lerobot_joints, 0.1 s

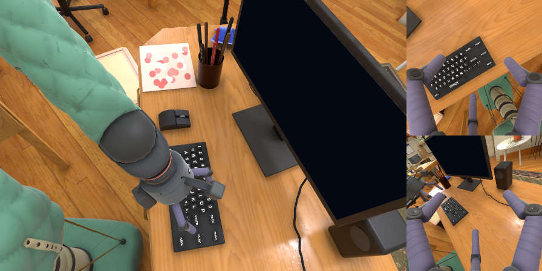R joints 24 33 18 81 67 69 32, 628 -185 296, 36 91 -21, 93 -32 20, 102. L joints -1 -3 50 100 130 -13 53, 500 140 186, 40 -15 -90, 11 -97 21, 102. Torso joints 266. Camera 497 15 727, 3 47 -88, 100 5 6
{"right_j1.pos": 23.9, "right_j2.pos": 33.2, "right_j3.pos": 18.4, "right_j4.pos": 80.7, "right_j5.pos": 66.9, "right_j6.pos": 69.2, "right_j7.pos": 31.8, "right_grip.pos": 100, "left_j1.pos": -1.3, "left_j2.pos": -3.2, "left_j3.pos": 50.4, "left_j4.pos": 100.5, "left_j5.pos": 129.8, "left_j6.pos": -13.1, "left_j7.pos": 53.5, "left_grip.pos": 100, "t1.pos": 266.3}

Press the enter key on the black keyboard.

{"done": true}
